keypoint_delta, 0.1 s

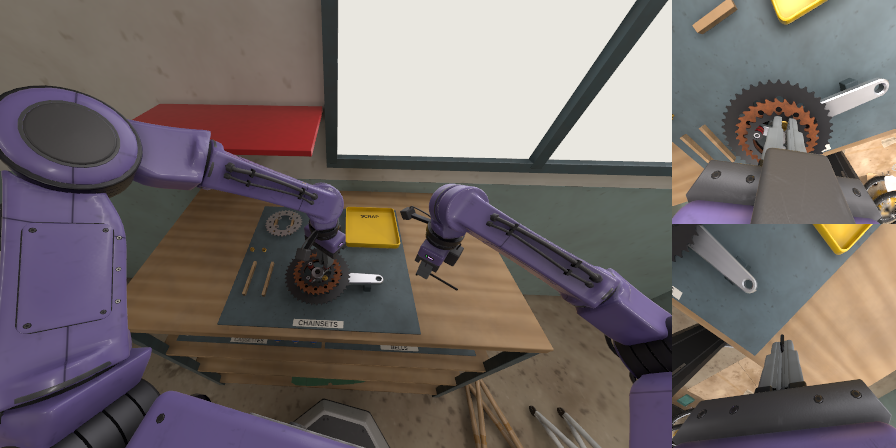R 218 475 301, 0 100 0, 64 0 77, 4. L -27 512 356, 1 100 0, 77 0 -64, 8. Base. Head 13 46. Camera 598, 0 72 70, 100 0 0

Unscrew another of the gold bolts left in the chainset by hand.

R500500500503500504498500497 L500500499498500517502500483 B500500500 E500500
